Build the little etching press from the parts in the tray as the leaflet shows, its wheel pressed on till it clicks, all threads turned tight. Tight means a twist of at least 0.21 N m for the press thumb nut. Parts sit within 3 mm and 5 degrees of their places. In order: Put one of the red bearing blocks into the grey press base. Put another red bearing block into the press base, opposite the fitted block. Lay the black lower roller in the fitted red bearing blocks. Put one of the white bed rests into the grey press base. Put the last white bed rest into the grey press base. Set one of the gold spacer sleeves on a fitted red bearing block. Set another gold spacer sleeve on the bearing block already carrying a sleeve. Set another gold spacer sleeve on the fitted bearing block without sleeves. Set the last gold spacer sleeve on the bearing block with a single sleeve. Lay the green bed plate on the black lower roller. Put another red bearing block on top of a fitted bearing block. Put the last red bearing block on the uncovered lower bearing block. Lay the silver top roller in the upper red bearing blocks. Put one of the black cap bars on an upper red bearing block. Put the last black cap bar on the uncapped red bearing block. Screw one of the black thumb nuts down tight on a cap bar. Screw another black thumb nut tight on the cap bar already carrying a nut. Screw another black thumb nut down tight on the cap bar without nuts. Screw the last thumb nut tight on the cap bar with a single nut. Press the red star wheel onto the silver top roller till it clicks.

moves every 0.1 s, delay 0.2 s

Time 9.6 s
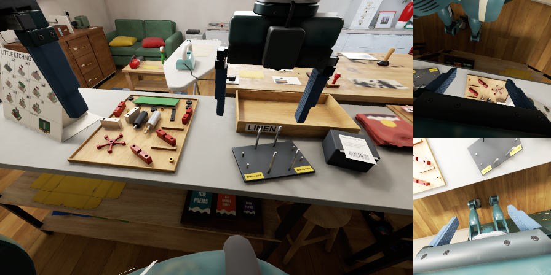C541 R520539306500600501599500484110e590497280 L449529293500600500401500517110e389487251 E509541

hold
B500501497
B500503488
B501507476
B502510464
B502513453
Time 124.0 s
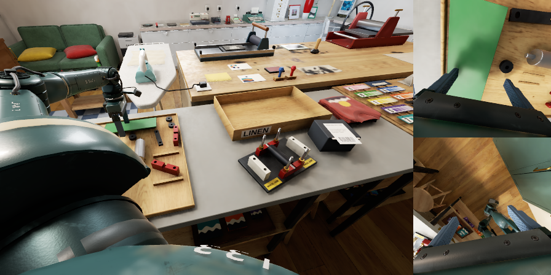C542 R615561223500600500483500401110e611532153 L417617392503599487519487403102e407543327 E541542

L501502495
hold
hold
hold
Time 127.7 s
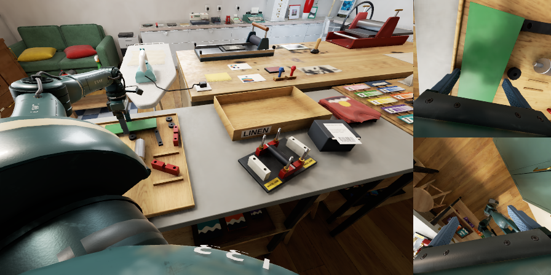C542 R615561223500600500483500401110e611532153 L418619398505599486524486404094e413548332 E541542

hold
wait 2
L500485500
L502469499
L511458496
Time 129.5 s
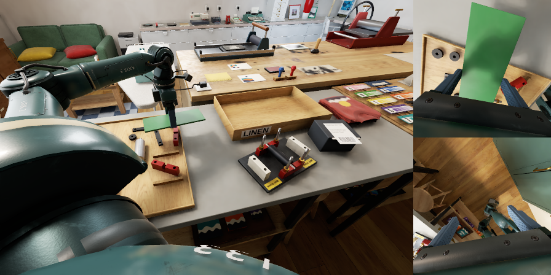C542 R615561223500600500483500401110e611532153 L473596378502600494532494406088e413544332 E541542

L557495481502497501500e535509519
L557494481502497501500e538507518
L557493481502498501500
L557494481502498501500
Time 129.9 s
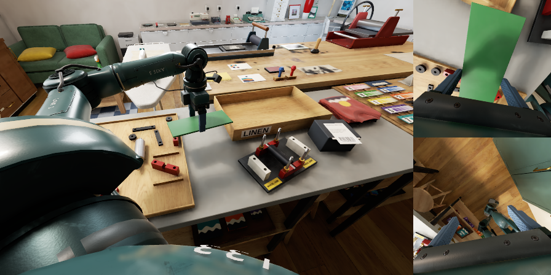C542 R615561223500600500483500401110e611532153 L497594370501600497537497407088e426547339 E541542

L556496481501497500500
L556497481501497500500
L557498480501498500500
L558499480500498499500
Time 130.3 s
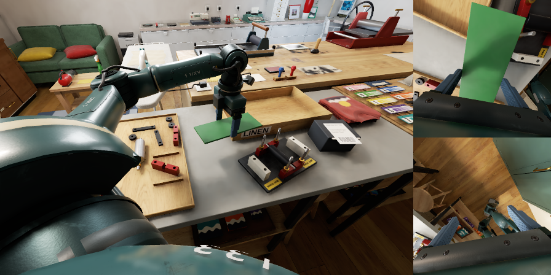C542 R615561223500600500483500401110e611532153 L521592361500600500541500409088e446550346 E541542

L557499480500497499500
L555499480500497500500
L553499481500498500500
L543499485
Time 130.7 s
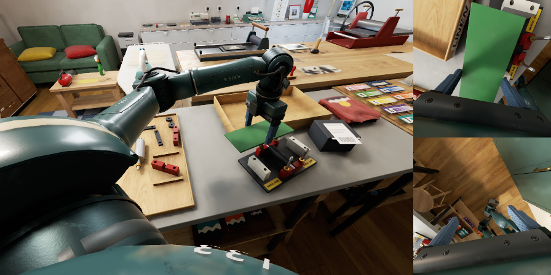C542 R615561223500600500483500401110e611532153 L546591352500600500544500410088e469551347 E541542

L530499489500499499500
L515499495
hold
hold
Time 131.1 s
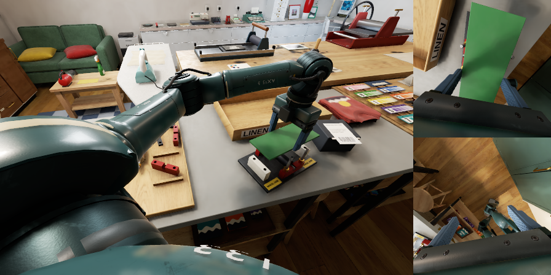C542 R615561223500600500483500401110e611532153 L562591346500600499546500411088e487551343 E541542

hold
hold
L500511501501500500500
L500523502502499499500
L500529502
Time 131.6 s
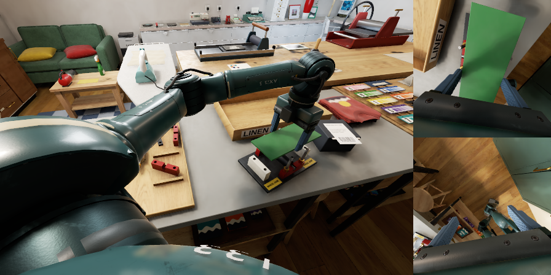C542 R615561223500600500483500401110e611532153 L562591346500600500546499411088e488550342 E541542

L500527502
L500522501
L500516500501500500500
L500511500
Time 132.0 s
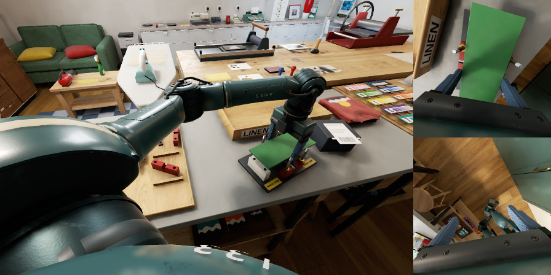C542 R615561223500600500483500401110e611532153 L563602347501600501547500412088e487556342 E541542

L500509500
L500504500
hold
hold
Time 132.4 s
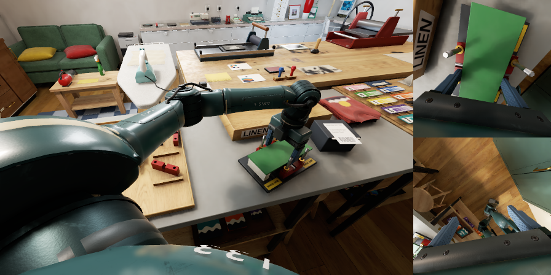C542 R615561223500600500483500401110e611532153 L563608347502600501547501412088e487558341 E541542

L500499500500500500500
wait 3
L500500500500500500510
L500500500500500500508
hold
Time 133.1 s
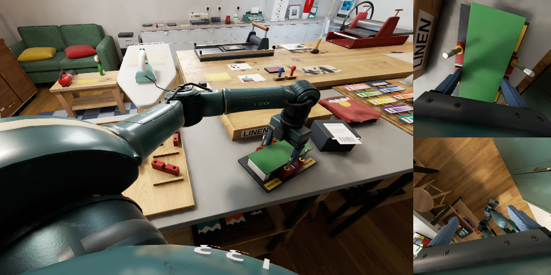C542 R615561223500600500483500401110e611532153 L563608347502600501547500412088e486558341 E541542

hold
L500495500
L500481499500500501500
L499465499
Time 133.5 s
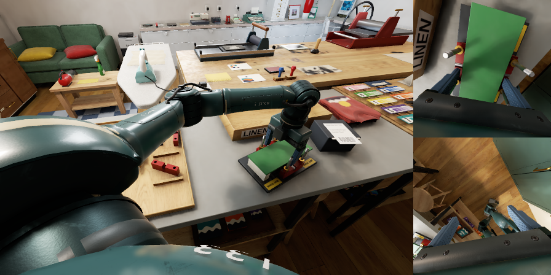C542 R615561223500600500483500401110e611532153 L563608347502600501547500412096e486558341 E541542

L498453499
L489452499500502500460
L469465497500508500460e470479512
L450481496499513500460e452486514
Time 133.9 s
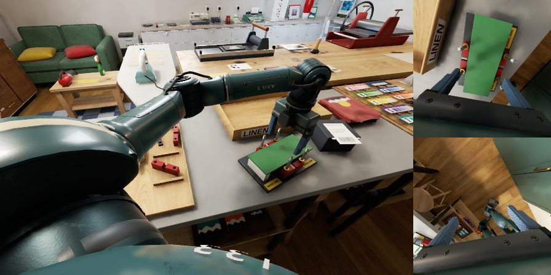C542 R615561223500600500483500401110e611532153 L562592347501600501546501411096e487552342 E541542

L441494496499515501460
L439502495499516501460
L438509494499516501463
L438512495499516501500
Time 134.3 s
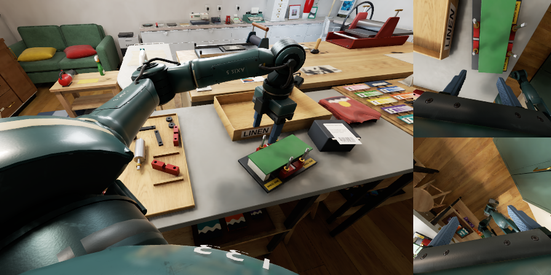C542 R615561223500600500483500401110e611532153 L541585346501600501529501404064e470546347 E541542

L439517495499516501500
L440519495500516501500
L441519495500515501500
L440519495499515501500
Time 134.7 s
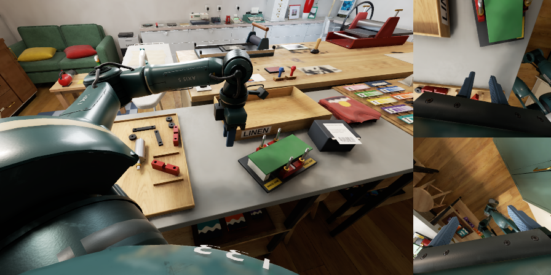C542 R615561223500600500483500401110e611532153 L515591344500600501506501400032e443548346 E541542

L440520495499516501500
L441519496500516500500
L442518496500515500500
L446517496500514501500
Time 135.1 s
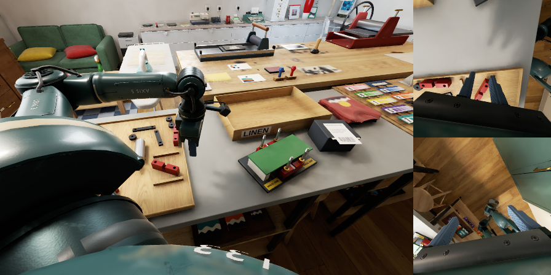C542 R615561223500600500483500401110e611532153 L489600342500600500482500402032e417545334 E541542

L457513497500511501500
L472509498500507501500
L487504499
L497501500499501500500
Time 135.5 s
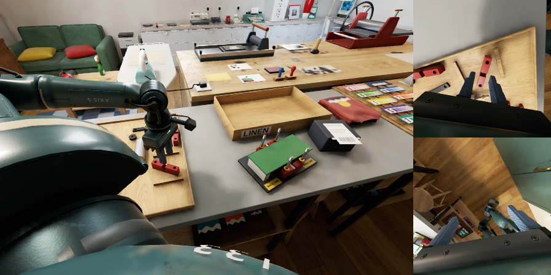C542 R615561223500600500483500401110e611532153 L469606340500600501465501406032e399537318 E541542

hold
L500500500500500500500
L500503500
L501511499
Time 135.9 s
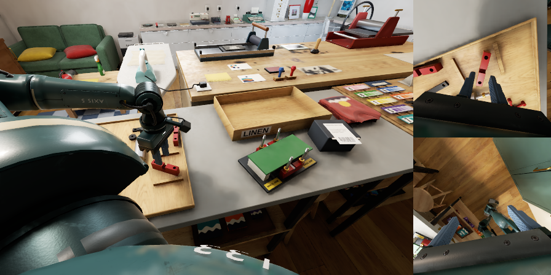C542 R615561223500600500483500401110e611532153 L467607340500600500463500407032e397535316 E541542

L502518499
L501520499
L500517500
L500513500
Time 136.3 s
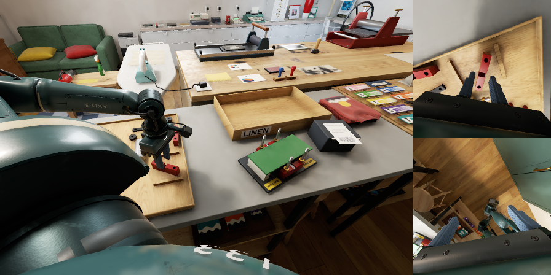C542 R615561223500600500483500401110e611532153 L467612340500600500463500407032e398536317 E541542

L500509500
hold
hold
L500500500500500500481
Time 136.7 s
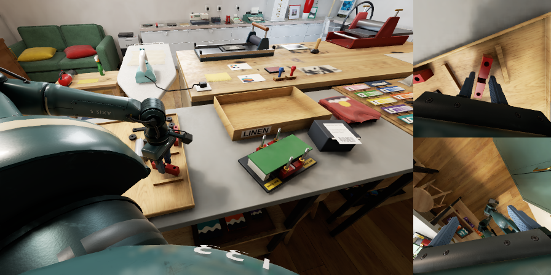C542 R615561223500600500483500401110e611532153 L468617340500600500463500407032e399537318 E541542

hold
hold
hold
hold
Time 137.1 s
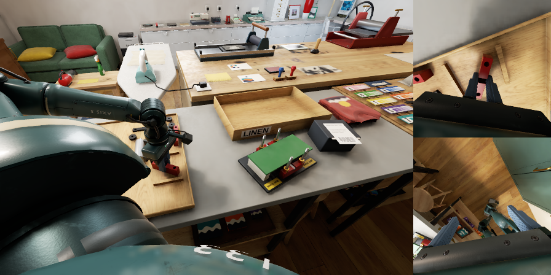C542 R615561223500600500483500401110e611532153 L468617340500600500463500407018e400537319 E541542

L500500500500500500493
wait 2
L500485500
L502469500
L507458501500499499500
L515455502499497499500
L531465507499492500500
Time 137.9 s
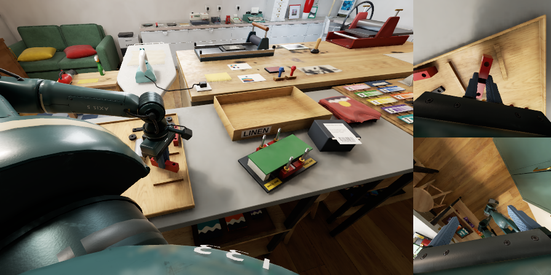C542 R615561223500600500483500401110e611532153 L468611340500600500463500407018e398536317 E541542

L547479511500487500500
L555488513500485500500
L556491513500485500500e550520540
L556491513500485500500e554514535
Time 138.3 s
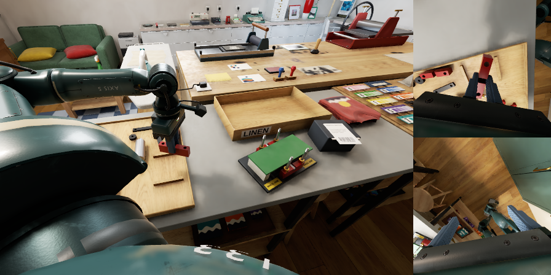C542 R615561223500600500483500401110e611532153 L480596342500600500474500403018e406541326 E541542

L555491514501485500500
L555491513501485500500
L555491513500485499500
L555492513500485499500
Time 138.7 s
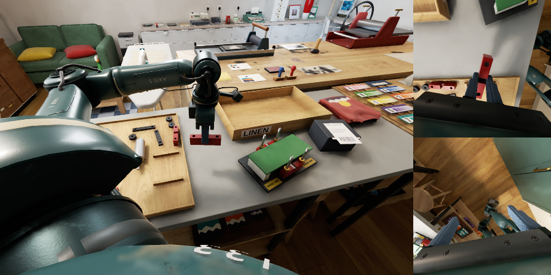C542 R615561223500600500483500401110e611532153 L504592348500600500496500400018e429547341 E541542

L555493513500485500500
L555494513501485500500
L555496513501485500500
L554499513501485500500
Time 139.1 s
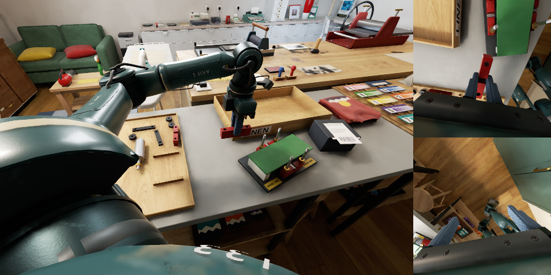C542 R615561223500600500483500401110e611532153 L528588354500600499519499402018e454549347 E541542

L552500512501486499500
L542501510501489499500
L529501508500492499500
L514501505
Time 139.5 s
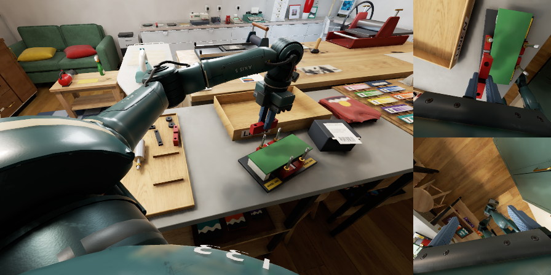C542 R615561223500600500483500401110e611532153 L551587359499600500540500408018e478547346 E541542

hold
hold
hold
hold
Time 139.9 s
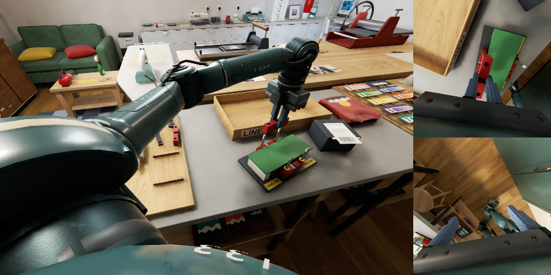C542 R615561223500600500483500401110e611532153 L559587361500600499547499412018e486546343 E541542

L499504500501500501500
L499508501501500502500
L499510501
L500509500
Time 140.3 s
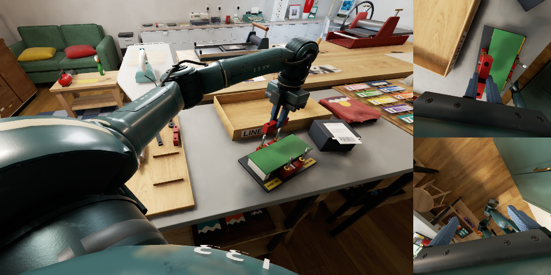C542 R615561223500600500483500401110e611532153 L559587361500600500547500412018e486547343 E541542

L500509500
L500509500
L500510500
L500509500
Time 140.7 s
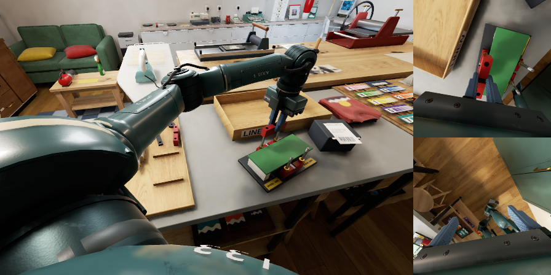C542 R615561223500600500483500401110e611532153 L559592361499600500547501412018e487548343 E541542

L499506500
hold
hold
L499502500
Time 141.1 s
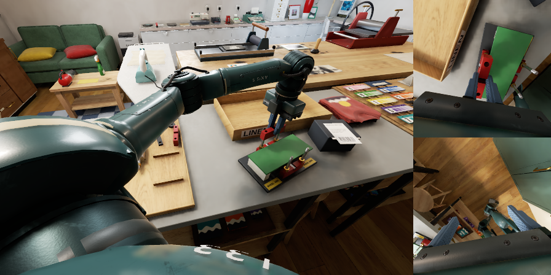C542 R615561224500600500483500401110e611532153 L559595361499600500547501412018e486550343 E541542

L498501501
L498501500
L499500498
L501499498
L502499498
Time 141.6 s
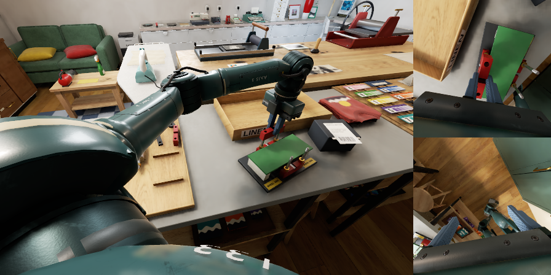C542 R615561223500600500483500401110e611532153 L558595361499600500547501412018e486550343 E541542

L502499500
L502499501
L501499502
L500499502
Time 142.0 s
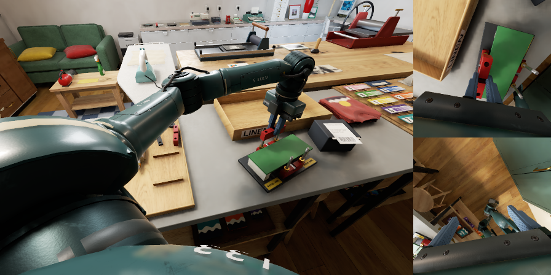C542 R615561223500600500483500401110e611532153 L559595361499600500547501412018e486550343 E541542

L500501502
L499502500
hold
L500501500
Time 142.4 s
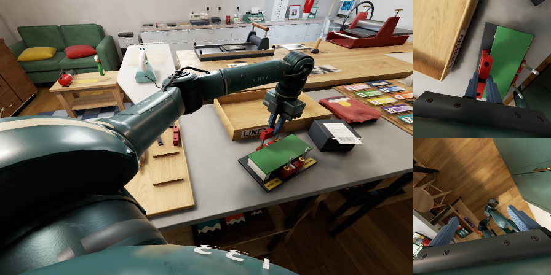C542 R615561223500600500483500401110e611532153 L559595361499600500547501411018e487550343 E541542

hold
hold
L500512499
L500522499
L499522500
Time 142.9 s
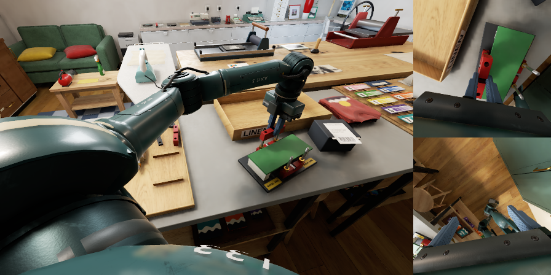C542 R615561223500600500483500401110e611532153 L559595361499600500547501412018e486550343 E541542

L500514500
L500506500
hold
hold
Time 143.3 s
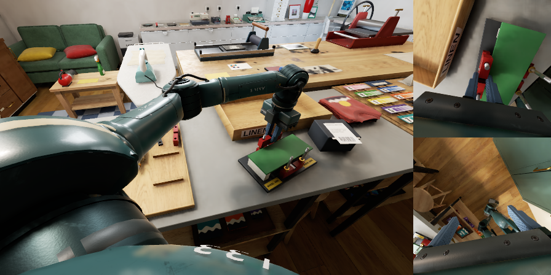C542 R615561223500600500483500401110e611532153 L559604361499600500547501412018e486554342 E541542

L500501500500500500510
L500501500500500500507
hold
hold
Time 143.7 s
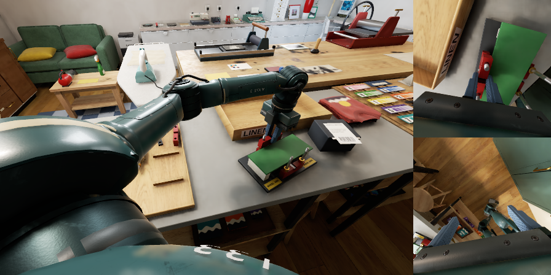C542 R615561223500600500483500401110e611532153 L559604361499600500547501412023e486554342 E541542

L500492500
L500478500
L499464501500499500507
L496455501
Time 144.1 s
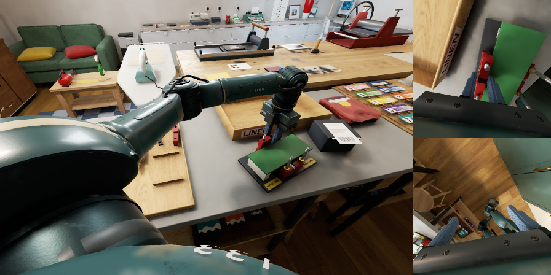C542 R615561223500600500483500401110e611532153 L559603361499600500547501412025e486554343 E541542

L483461504500494500500
L463477508500486500500
L449493511500480499500
L445502512500479499500
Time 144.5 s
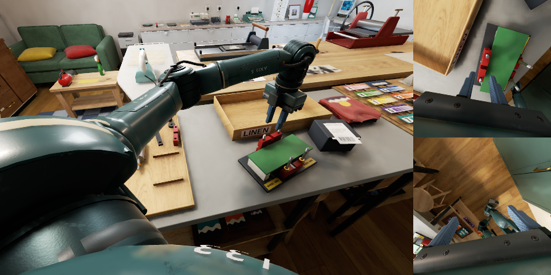C542 R615561223500600500483500401110e611532153 L555587362499600501550501413032e483546344 E541542

L446508512500480500500
L447512512500480501500
L447516512500479501500
L446517511500479500500
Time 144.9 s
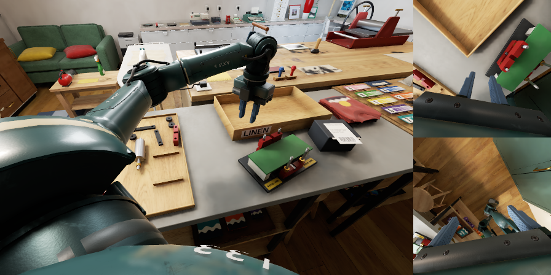C542 R615561223500600500483500401110e611532153 L533586367500600501573500432032e461548348 E541542

L447517511500479500500
L447517511500480501500
L447518511501480501500
L447517511501480500500
